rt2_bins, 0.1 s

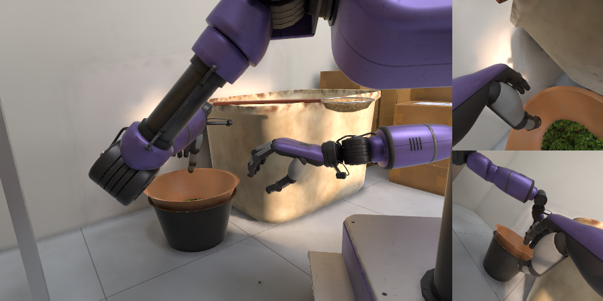R 540 433 298, 14 66 -74, 16 72 67, 61, tips 26 38 217, 37 125 219, 7 125 219, -22 126 213, -48 129 191. L 720 785 319, 15 24 -96, -82 -51 -26, 105, tips 26 -16 218, 37 -147 220, 7 -148 219, -22 -148 213, -48 -152 191. Camera -485 336 683, 94 21 -25, 20 -98 -6

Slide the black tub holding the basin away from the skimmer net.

0 123 115 130 128 128 128 163 128 128 128 128 128 128 128 128 128 128 128 128 128 128 128 119 114 132 142 119 120 95 128 128 128 128 128 128 128 128 128 128 128 128 128 128 128
